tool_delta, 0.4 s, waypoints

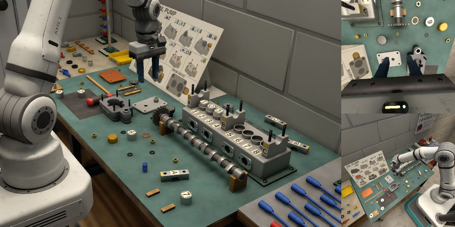R -66 556 1253, 1 100 -1, -80 0 -60, 44. Base. Camera 709, 1 48 88, 100 -1 0

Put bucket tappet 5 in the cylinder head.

R363557518499498497500 B500500500
